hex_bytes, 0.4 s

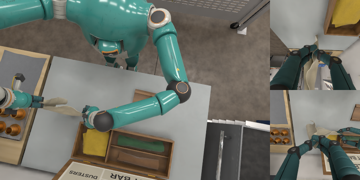R -376 585 50, 0 100 1, 100 0 -10, 0, tips 0 -4 145, 12 -1 144, -12 4 147. L -233 730 4, -54 84 10, -20 0 -98, 0, tips 0 3 145, 12 -3 147, -12 -5 148. Base. Camera 1804, 0 99 17, 100 0 0

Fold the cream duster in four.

81081687C80D7FC529FFF80080080080080080080080080086F7C97607FE905800FFF800800800800800800800800800800800800
